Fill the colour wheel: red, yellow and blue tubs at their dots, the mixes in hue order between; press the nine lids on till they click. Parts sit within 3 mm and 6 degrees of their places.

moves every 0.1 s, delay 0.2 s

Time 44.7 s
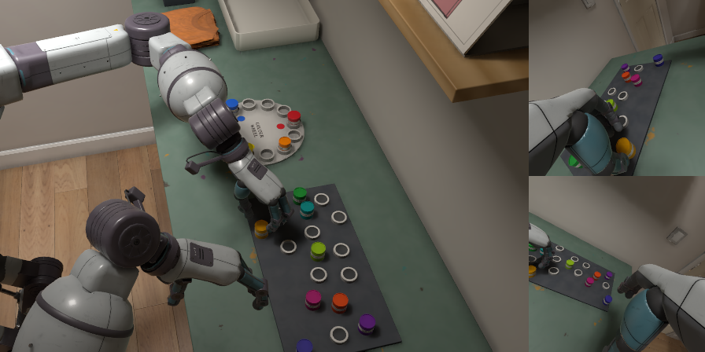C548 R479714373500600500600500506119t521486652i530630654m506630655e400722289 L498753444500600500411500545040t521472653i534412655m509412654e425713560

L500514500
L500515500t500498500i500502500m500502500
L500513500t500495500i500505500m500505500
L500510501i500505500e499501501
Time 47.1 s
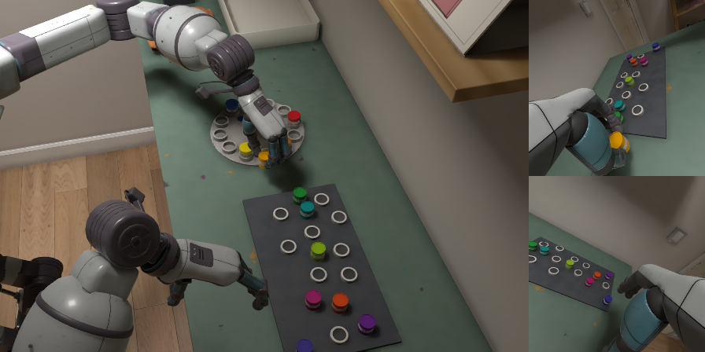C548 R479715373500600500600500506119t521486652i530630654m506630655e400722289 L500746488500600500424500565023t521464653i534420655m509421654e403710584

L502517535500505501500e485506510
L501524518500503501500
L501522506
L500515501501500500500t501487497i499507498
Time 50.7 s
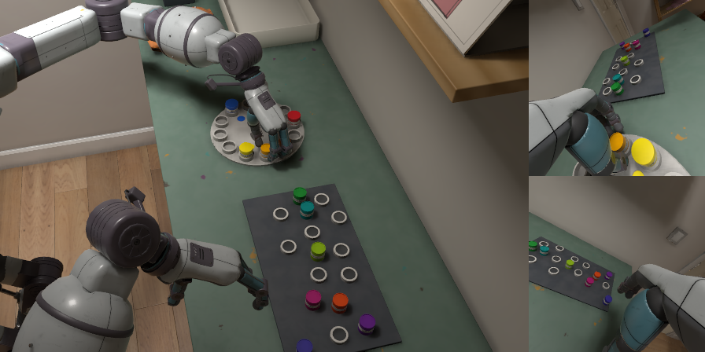C548 R480715373500600500600500506119t521486652i530630654m506630655e400722289 L502759507500600500431500572038t521471653i534413655m509413654e393716591

L512478469500498500500e522491485
L516488458500497500500e530496477
L518495451500497500500e533498473
L518498450500497500500e533499471
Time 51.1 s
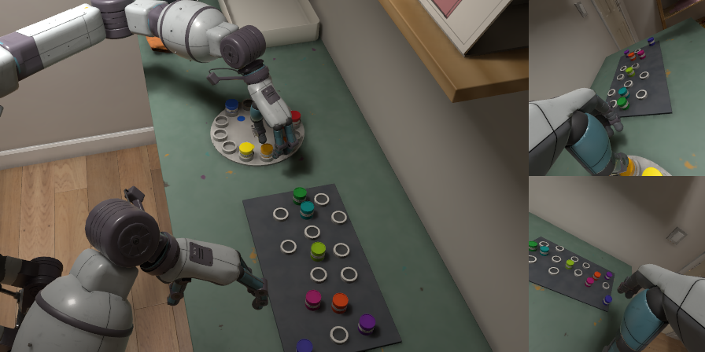C548 R479714373500600500600500506119t521486652i530630654m506630655e400722289 L505749497500600500430500571039t521472653i534412655m509412654e399711588

L518499450500497500500e532499469
L518500450500497499500e531499467
L517500450500497499500e529499466
L517500451500497499500e528499465
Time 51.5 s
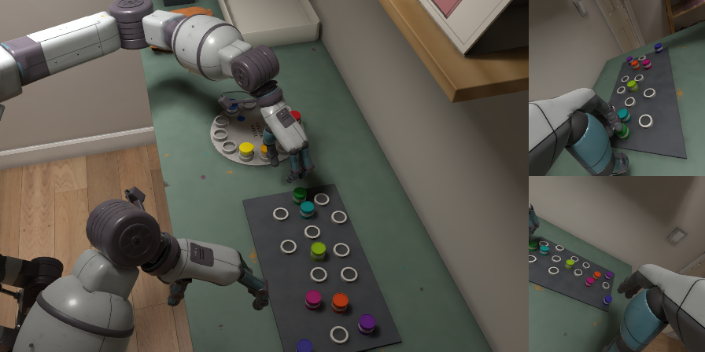C548 R479714373500600500600500506119t521486652i530630654m506630655e400722289 L513748475499600500426499568040t521472653i534412655m509411654e414711575

L518500451500497499500e527498463
L518500450500497499500e526498461
L518500450500497499500e525497459
L518502451500497499500e523499458
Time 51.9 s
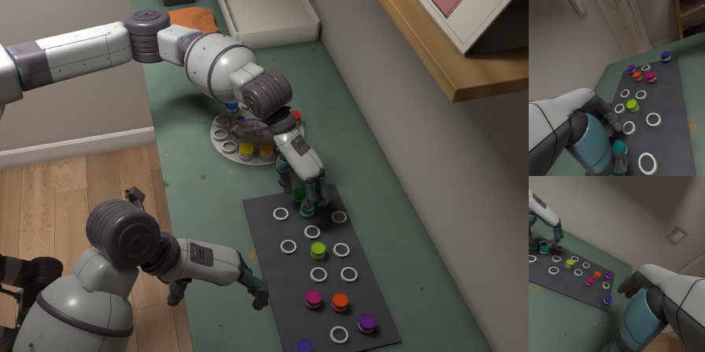C548 R479714373500600500600500506119t521486652i530630654m506630655e400722289 L521748454499600500423499564040t521472653i534412655m509411654e426710559

L516504456500497499500e519499461
L513507463500497499500
L509509476
L504512488
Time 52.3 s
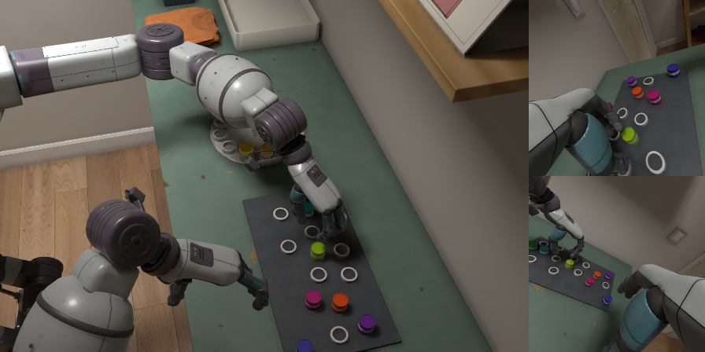C548 R480715373500600500600500506119t521486652i530630654m506630655e400722289 L528749433499600500421499561040t521472653i534412655m509411654e436709540

L502509497
hold
L500500500
hold
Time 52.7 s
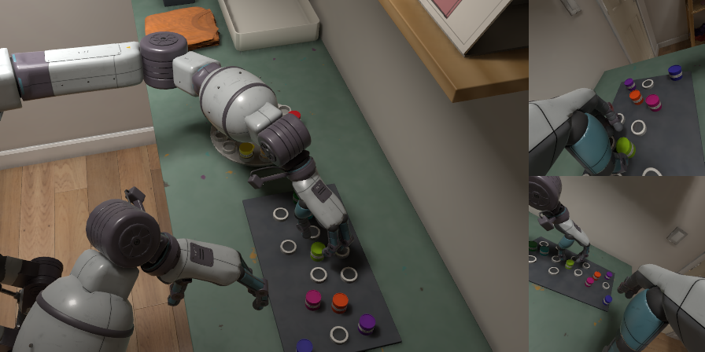C548 R480715373500600500600500506119t521486652i530630654m506630655e400722289 L530753429499600500420499560040t521472653i534412655m509411654e439711534

hold
L500504500
L501509500
L501514500
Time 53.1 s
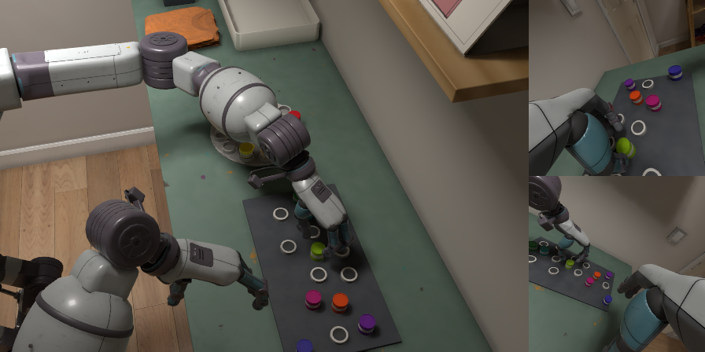C548 R479714373500600500600500506119t521486652i530630654m506630655e400722289 L530753428500600500420500560040t521472653i534412655m509411654e439711534

L500516500t500499500i500501500
L500514500t500496500i500504500m500504500
L500510500t500495500i500505500m500507500
L500506500i500505500
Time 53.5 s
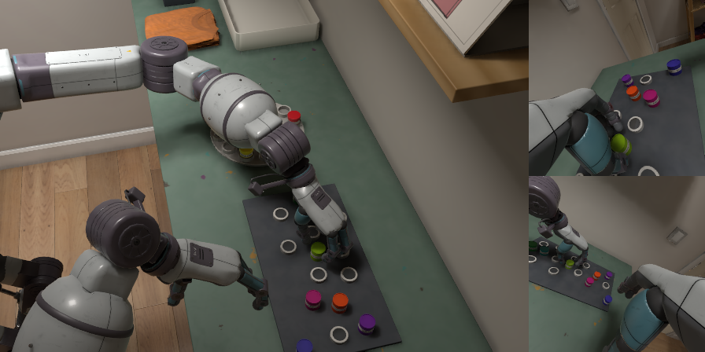C548 R479715373500600500600500506119t521486652i530630654m506630655e400722289 L530759428500600500420499560039t521472653i534413655m509411654e439714534

Lt500496500i500505500m500505500
Lt500497500i500505500m500504500
Lt500496500
Lt501494499i499503499m500503499
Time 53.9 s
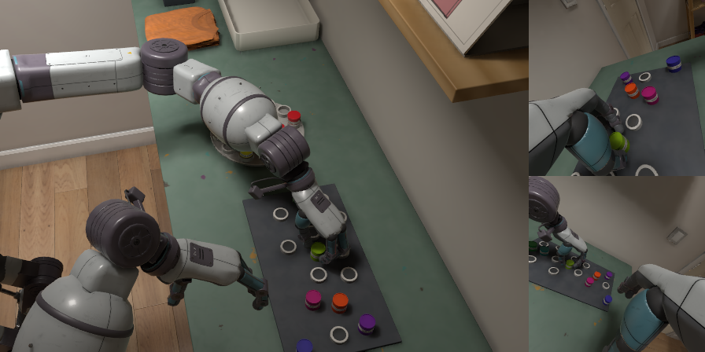C548 R479714373500600500600500506119t521486652i530630654m506630655e400722289 L530761428500600500420500560027t521466653i534419655m509419654e438715534

Lt502483495i498508497m500507497
L500493500t503475492i498512496m499511495e500492502
L500483500t502479494i499510497m499509496
L497471504500497500500i499511497m499510496
L492465510500493500500t502481495m500510497
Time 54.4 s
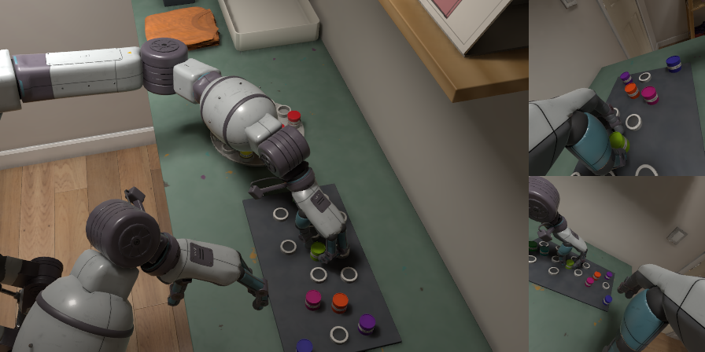C548 R480715373500600500600500506119t521486652i530630654m506630655e400722289 L530760428500600500420500560023t522464653i534421654m509420654e438714534

L485471524500488500500t502482495m500509497
L477483537500485500500t502483495i498510497m500508497e484489537
L473493545500483500500t501485496i498509498m500507498e480493542
L471497546500482500500t501486496i498508498e478496541
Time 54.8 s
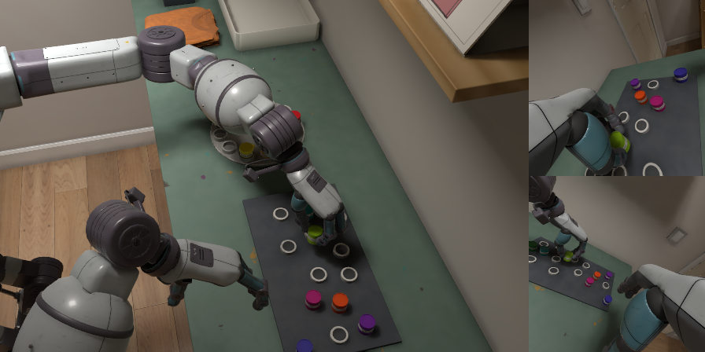C548 R479715373500600500600500506119t521486652i530630654m506630655e400722289 L526748433500600500414500551022t521464653i535421654m508421654e437708540

L471500545500481501500t501487497m500506498e477498539
L471500545500481501500t501488497i498508498e476497537
L471501546501482501500t501489497i498507498e476498534
L471500546501482501500m500505498e475498532
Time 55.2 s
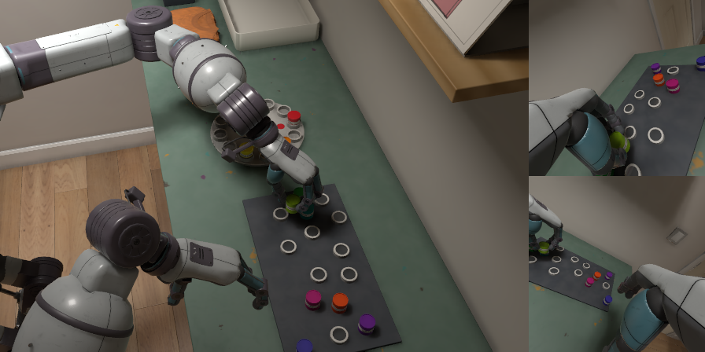C548 R479714373500600500600500506119t521486652i530630654m506630655e400722289 L514746453501600499404501527022t521464653i534421655m508421654e427706558

L471501546500482501500t501490497e475498529
L471501546500482501500t501489497e473497530
L471502546501482502500t501488497i499507498
L471500546501481502500t501486497i499508498m500506498
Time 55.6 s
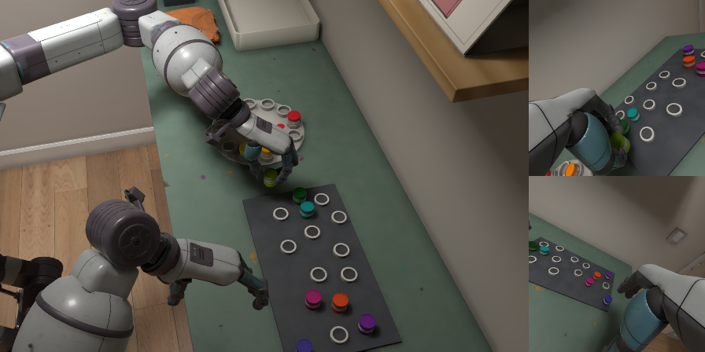C548 R479714373500600500600500506119t521486652i530630654m506630655e400722289 L502745473501600499400501499023t521464653i534421655m508421654e416706573

L471501546501481502500
L471502546501482501500e471497524
L472504545501482501500e470496524
L472507545501482501500t501488497i499507498m500505498e471499520
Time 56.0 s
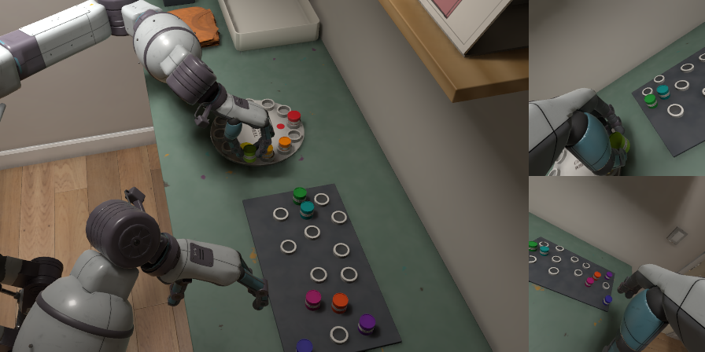C548 R479715373500600500600500506119t521486652i530630654m506630655e400722289 L489746493501600499404500472023t521464653i534421655m508421654e403706585

L478515535501485502500t501489497i499506498e478504514
L488523520501490501500e488507507
L495524508501495501500t501490497
L499518502t501489497
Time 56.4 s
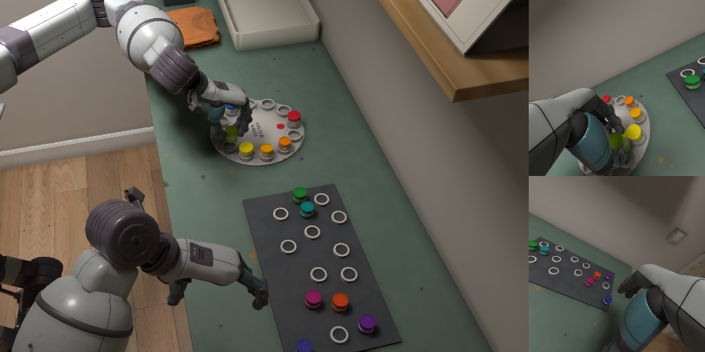C548 R479714373500600500600500506119t521486652i530630654m506630655e400722289 L478749511501600499414500449023t521464653i534421655m508421654e390706594

L500509500t502488497i498507498
Lt502486497m500506498
Lt502485496i498508498
hold
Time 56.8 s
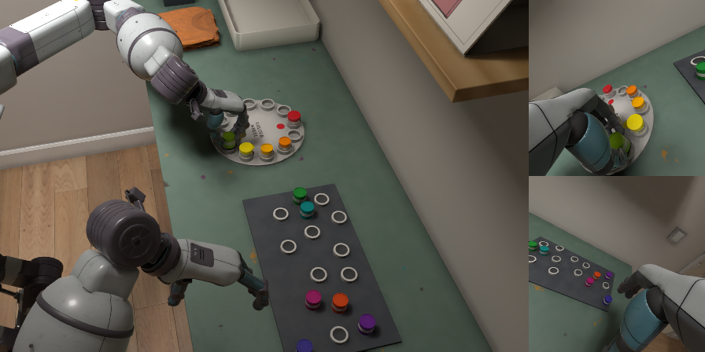C548 R480715373500600500600500506119t521486652i530630654m506630655e400722289 L477757513500600500416500445023t521465653i534421654m508421654e389708594

hold
L500501501
L500502501t501487497
L500503501
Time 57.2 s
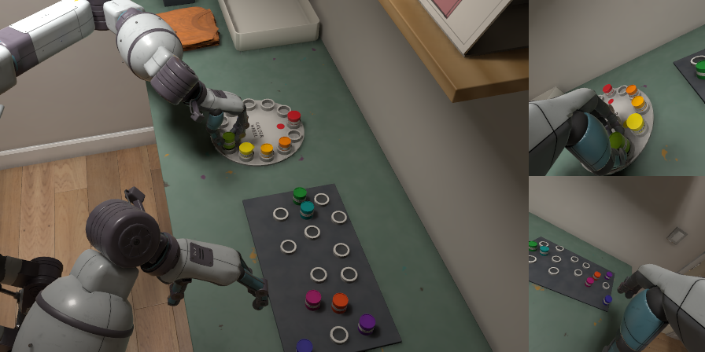C548 R479715373500600500600500506119t521486652i530630654m506630655e400722289 L476757513500600500416500445023t521464653i534421655m508421654e389708594

L500504501
L500506500
L500506500
L500506500t502488497i499507498m500505498
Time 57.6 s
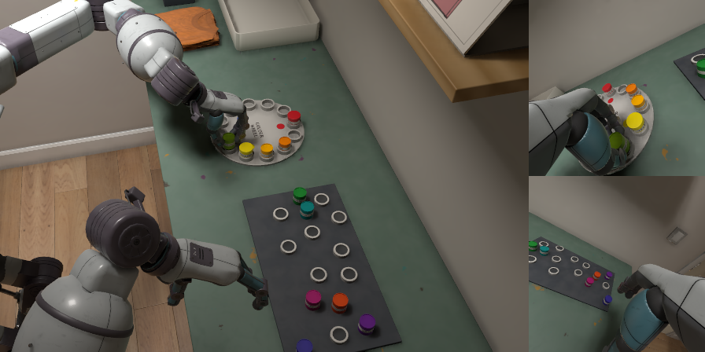C548 R479714373500600500600500506119t521486652i530630654m506630655e400722289 L476758513500600500416500445023t521464653i534421655m508421654e389709595

L500506500
L500505500
hold
hold
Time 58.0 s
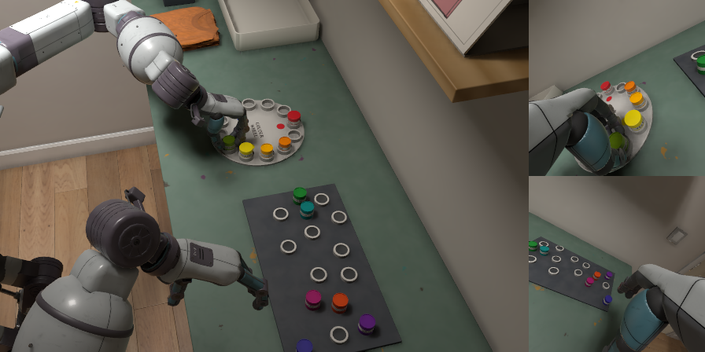C548 R479714373500600500600500506119t521486652i530630654m506630655e400722289 L476761513500600500416500445023t521464653i534421655m508421654e389710595

Lt501492498i499504499m500503499
Lt500499500i500501500m500501500
Lt500501500i500499500m500499500
hold
Lt500501500i500499500m500499500
Li500499500m500499500
Lt500504500i500496500m500495500
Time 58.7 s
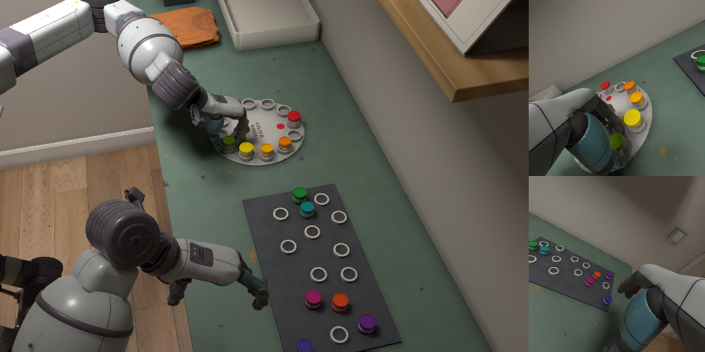C548 R479715373500600500600500506119t521486652i530630654m506630655e400722289 L476761513500600500416500445026t521466653i534420655m508420654e389710595

Lt501506500i499493500m500492500
Lt501505500i499495500m501492501
Lt501501500m501497501
L500496500t500499500
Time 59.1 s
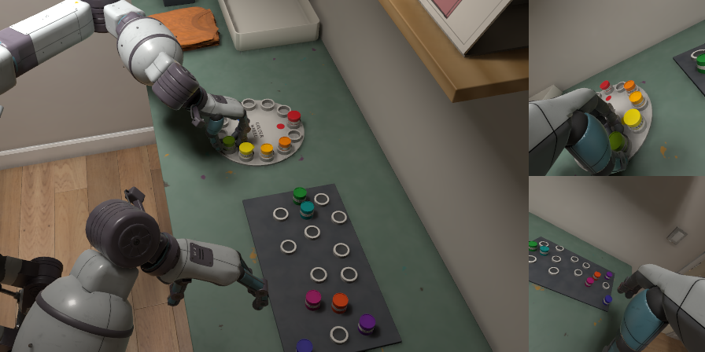C548 R479715373500600500600500506119t521486652i530630654m506630655e400722289 L476761513500600500416500445036t521471653i534415655m508414654e389710595

L500487500m500501500
L502477496t500501500i500498500m500499500e506491497
L507472486e517488490
L514474474e529490482
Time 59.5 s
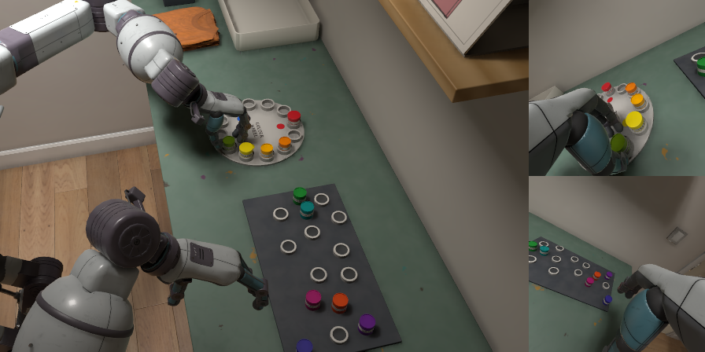C548 R479714373500600500600500506119t521486652i530630654m506630655e400722289 L477758513500600500416500445037t521471653i533413655m509413655e389710595

L521484462e539495473
L525493454e544499466
L526497451e544500462
L525499451e542501459
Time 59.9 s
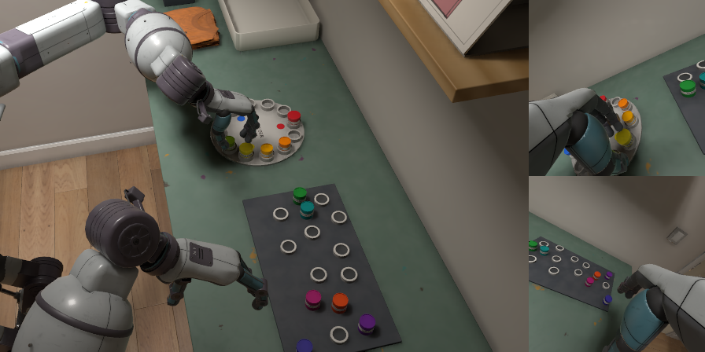C548 R479714373500600500600500506119t521486652i530630654m506630655e400722289 L483748501500600500416500445040t521472653i534412655m509411655e400706587

L525500452e538501459
L526500452e535500459
L526500452e533500456
L526500452e530500456
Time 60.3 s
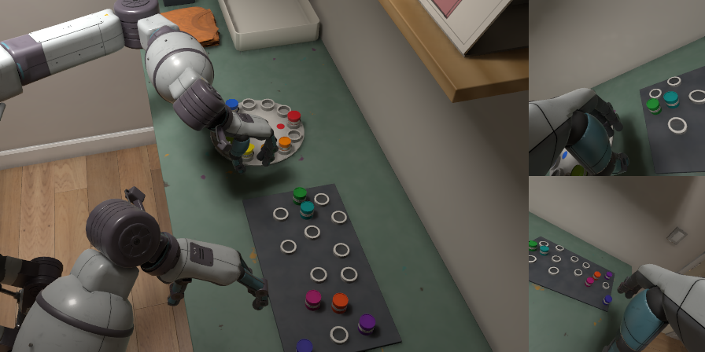C548 R479714373500600500600500506119t521486652i530630654m506630655e400722289 L494748479499600500416500445040t521472653i534412655m509411655e418706570

L526500452e528499454
L525500452e525498454
L525500452e523498452
L526500452e520497452
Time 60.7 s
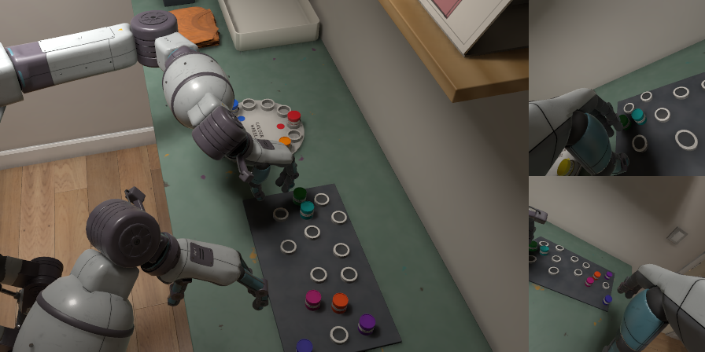C548 R479715373499600500600501506119t521486652i530630654m506630655e400722290 L506748459499600500417499445040t521472653i534412655m509411655e432706550

L526500452e518498450
L526499452e515499450
L525500452e513498448
L526500452e511496446
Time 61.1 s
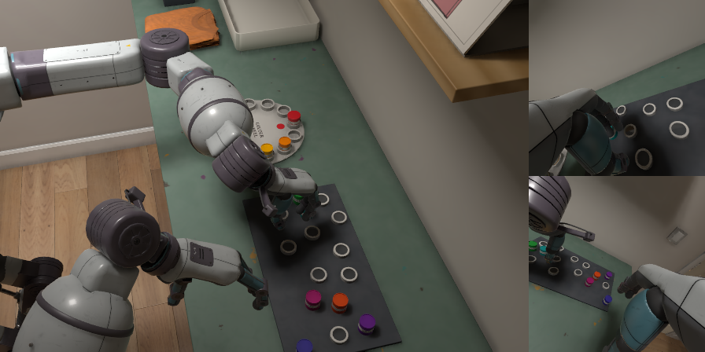C548 R479714373500600500600500506119t521486652i530630654m506630655e400722289 L517748438499600500417499445040t521472653i534412655m509411655e441704528

L526500452e508495445
L526500452e505496444
L526500452e502495441
L524503455e499488443
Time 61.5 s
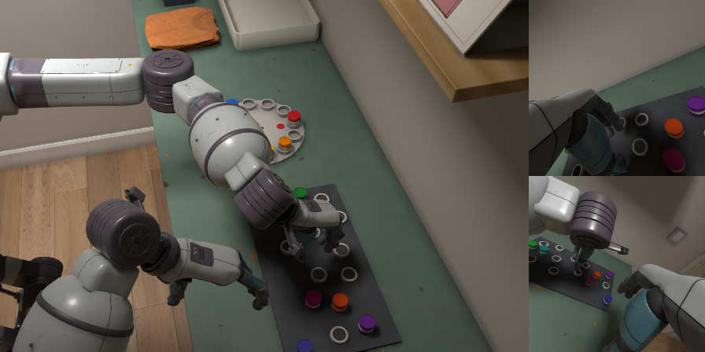C548 R479714373500600500600501506119t521486652i530630654m506630655e400722289 L528748416499600500417499445040t521472653i534412655m509411655e446703504

L521505461e496487450
L517507472e496495460
L510510484
L505511494
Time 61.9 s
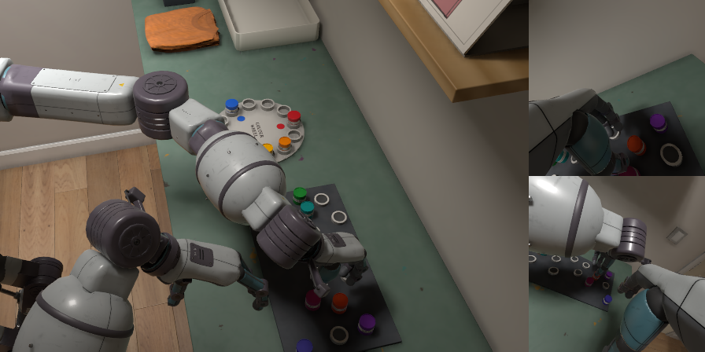C548 R479715373499600500600501506119t521486652i530630654m506630655e400722289 L537750398498600501416499445040t521472653i534412655m509411655e446699478

hold
hold
hold
hold
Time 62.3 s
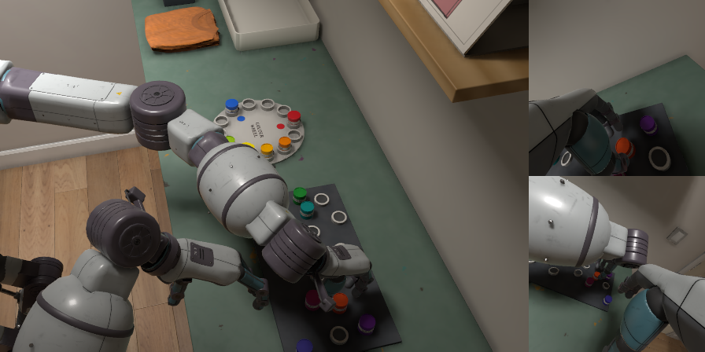C548 R480715373500600500600500506119t521486652i530630654m506630655e400722289 L539753395500600500417500445040t521472653i534412655m509411655e445700471

L500506500
L500511501
L500515501
L501515500t500498500i500502500m500503500
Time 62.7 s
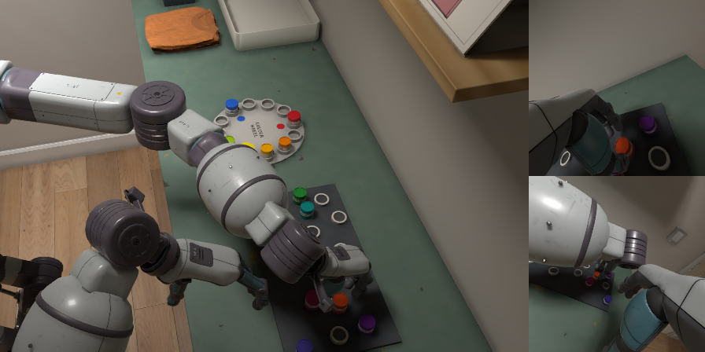C548 R479714373500600500600500506119t521486652i530630654m506630655e400722289 L539755395500600500416500445040t521472653i534412655m509411655e445701472

L500514500t500495500i500506500m500506500
L500510500
Lt500496500i500506500m500506500
L500501500t500497500i500505500m500505500
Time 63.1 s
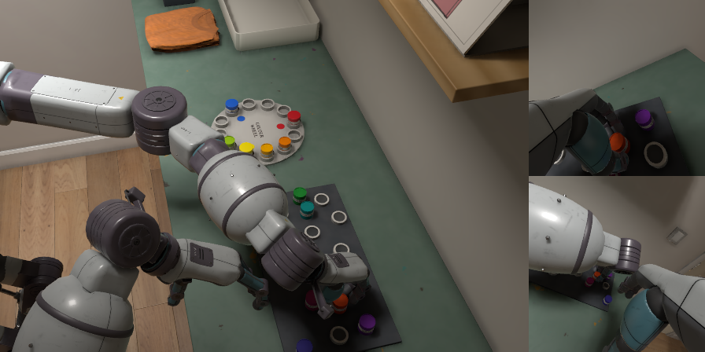C548 R479715373500600500600500506119t521486652i530630654m506630655e400722289 L539761395500600500416500445033t521469653i534415655m509415655e445704472

Lt500497500
Lt500501500i500501500m500501499
Lt501490498i499505499m499505498
L500499500t502480495i499509497m499510496
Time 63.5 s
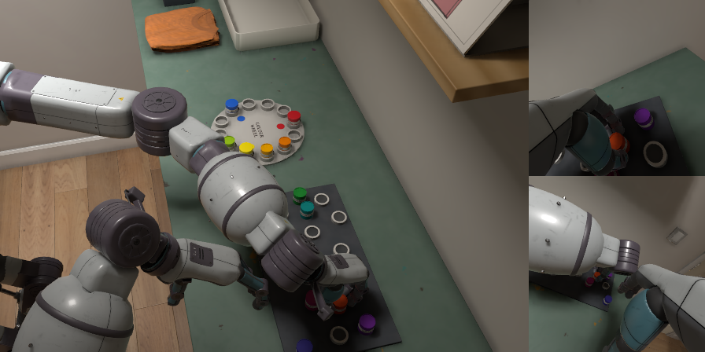C548 R479714373500600500600500506119t521486652i530630654m506630655e400722289 L539761395500600500416500445026t522467653i534420655m509420655e445705472

L500490500t502477493i499511496m499511495
L500480501t501480494m500510496e501486501
L499470506500501500500i499510497
L497466515500502500500t501482495m500510497
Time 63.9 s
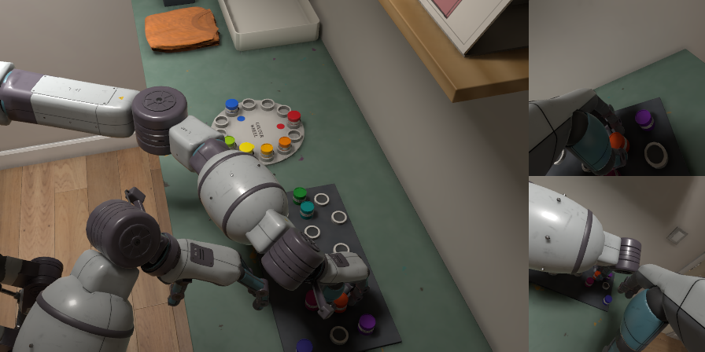C548 R480715373500600500600500506119t521486652i530630654m506630655e400722289 L539759395500600500416500445022t522464653i534422654m509421654e445704472

L495474531500503500500i498509498
L494486545500504501500t501483496e503493557
L493495553499505501500t501484496i498508498m499509497e502497563
L493498553499505501500t501486496i499507498m499508497e498500562
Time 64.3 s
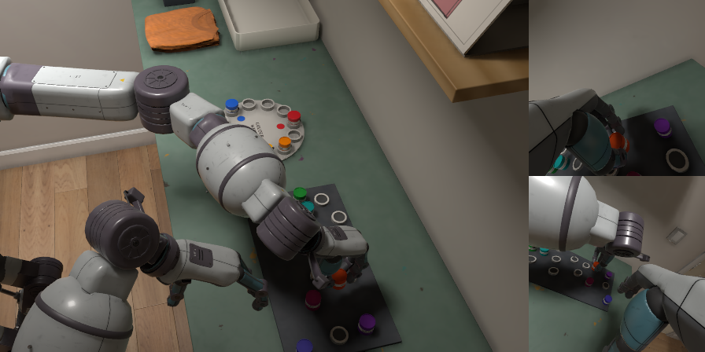C548 R479714372500600500600500506119t521486652i530630654m506630655e400722289 L538747404501600501415501448023t522465653i534422654m509421655e446698482

L492499553500505501500t501488497i499506498m500507498e495502559
L492500552500505501500t500489497i499505498m500506498e492502557
L492501552500505501500t500490498i499505499e490502554
L493501553500504501500m500505498e487502553
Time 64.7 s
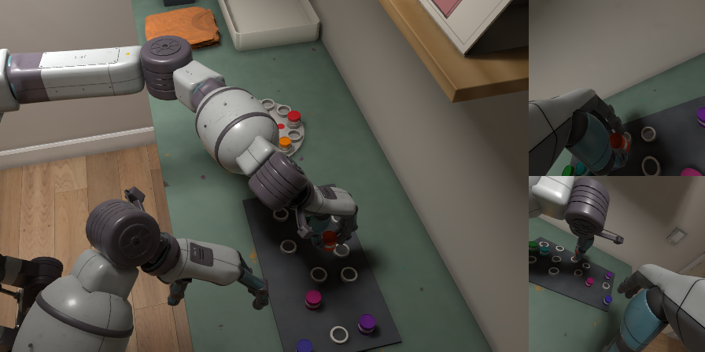C548 R479715373500600500600500506119t521486652i530630654m506630655e400722289 L534745427501600500411501455023t522465653i534422654m509421655e446697508

L492501553500505501500m500506498e485502551
L492500552500505501500m500505498e482502550
L492500552500505501500t500491498i499504499e480501548
L492501552500505501500e478502547
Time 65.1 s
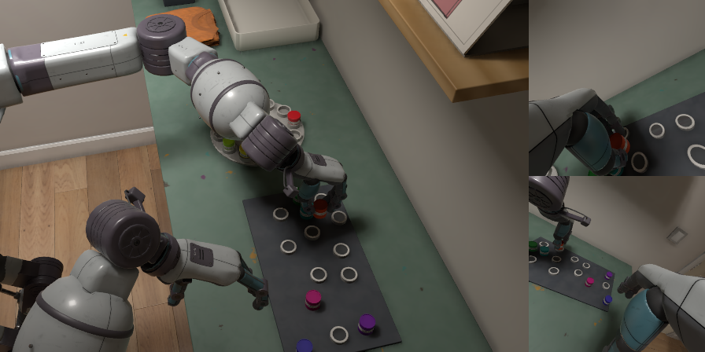C548 R480714373500600500600500506119t521486652i530630654m506630655e400722289 L531746450501600500408501462024t521466653i534422655m509421655e440698532

L493500552500504501500t500492498m500504498e477502544
L493500552500504501500i500503499e474502544
L492500552500505500500e473502542
L492500552500505500500t501491498i500504499e472502539
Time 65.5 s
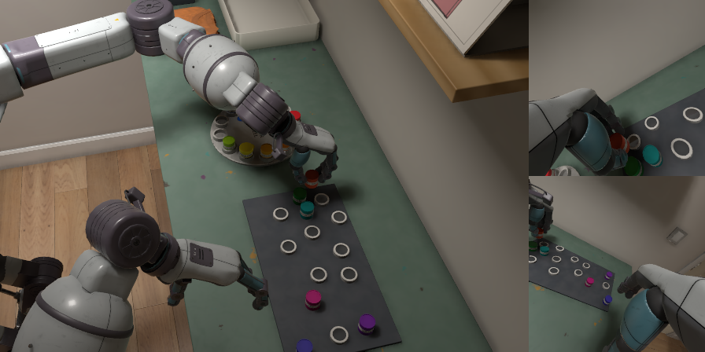C548 R479715373500600500600500506119t521486652i530630654m506630655e400722289 L528746472500600500405500468024t521466653i533422655m509421655e431699552

L492499552500505501500t501490498m499505499e471502537
L492499552500505501500t501489497i499505498m499506498e470501535
L492501552500505501500e470501533
L493501552499504500500t501490498e469502531
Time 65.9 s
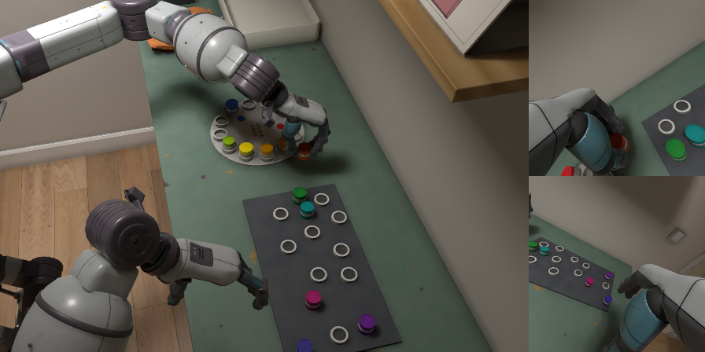C548 R479715373500600500600500506119t521486652i530630654m506630655e399721289 L524746495500600500403500476024t521466653i534422655m509421655e419699569

L492505552499504500500t501488498e469504529
L493509548500505500500t501486497i499507499m500507498e471504525
L495518534500504500500t501485496
L498523517t501487496
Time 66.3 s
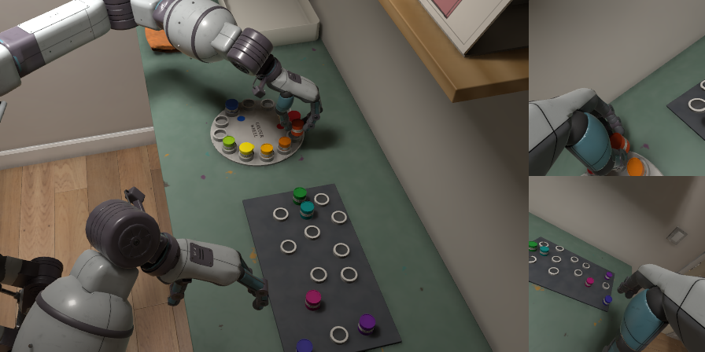C548 R479715373500600500600500506119t521486652i530630654m506630655e400722289 L521747517500600500402500482023t522465653i534422654m509421655e405700583

L499521506t501489497i499505498m500506497
L500514501t500491498m500505498
L500506499t500492498i499504498
Lt501491498
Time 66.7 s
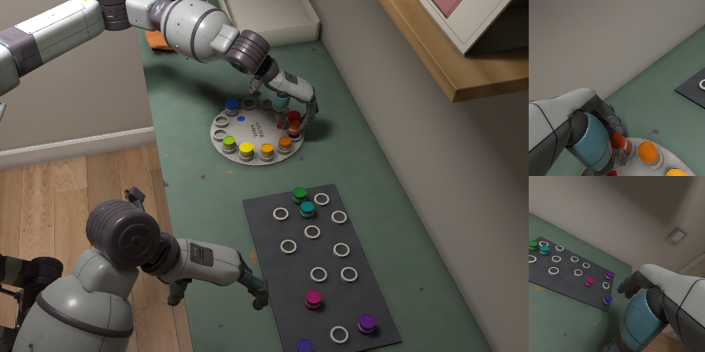C548 R480715373500600500600500506119t521486652i530630654m506630655e400722289 L520756524500600500401500485023t522465653i534422655m509421655e399704588

L500500500t501488498i499505499m500506498
Lt501487497i499506499
Lt501486497m499507498
L501501500t501488497
